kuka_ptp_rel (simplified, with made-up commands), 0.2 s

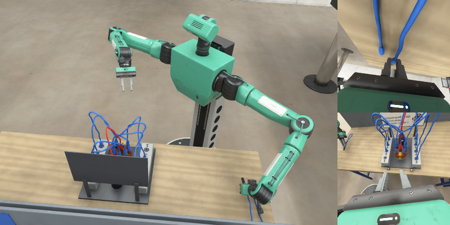R joints 101 73 -84 136 95 -52 12, 468 -179 316, 42 60 -68, 82 -57 0, 34. L joints 90 91 -116 89 118 -96 40, 320 582 42, -46 -48 -74, 73 -68 -1, 15. Torso joints 658. Base. Camera 1185 821 1219, -55 -51 -66, -71 71 4

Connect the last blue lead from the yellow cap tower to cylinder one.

R: PTP_REL {A1 0.16, A2 -0.02, A3 0.12, A4 -0.08, A5 0.26, A6 -0.16, A7 -0.05}
L: PTP_REL {A1 3.48, A2 4.54, A3 3.71, A4 7.99, A5 -6.90, A6 -0.07, A7 4.78}
L: GRIP(0.3)
SET_torso({t1 -1.6})
